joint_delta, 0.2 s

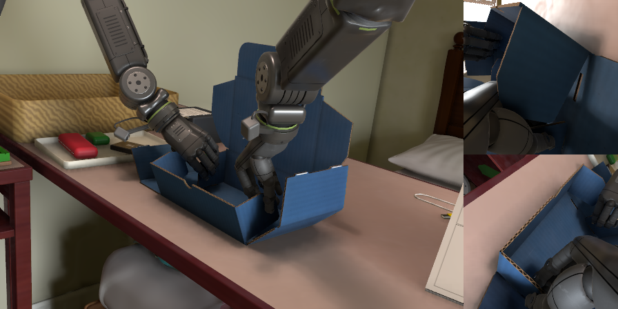R joints 91 36 -123 102 82 -37 -27, 479 -117 857, 20 -31 -93, 0 95 -31, 0, tips 12 31 104, 18 43 105, 3 43 104, -11 38 102, -24 40 91. L joints 95 29 -148 100 136 20 -93, 527 109 831, 64 2 -76, 4 100 6, 0, tips 13 -36 105, 16 -46 105, 3 -45 105, -10 -43 102, -23 -42 92. Torso joints 761. Base. Camera -1 -614 1124, 61 74 -27, 79 -61 10

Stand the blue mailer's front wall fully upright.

R452460542367694438352500t501514494i498490496m501500500r500498499 L493501504495495498503500t504483493i500513494m500502499r501504498l500500500 B500500500
